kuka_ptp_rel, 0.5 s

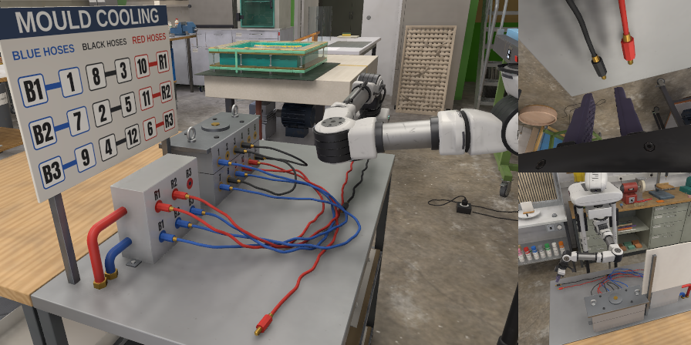R joints -10 79 83 110 -80 -71 -5, 573 -436 70, -3 -49 -87, 100 -6 0, 25. Torso joints 587. Base. Camera 424 891 489, 35 -85 -38, -93 -38 -2

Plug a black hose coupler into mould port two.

PTP_REL {A1 -0.65, A2 -3.48, A3 3.80, A4 0.99, A5 6.48, A6 2.36, A7 -3.86}
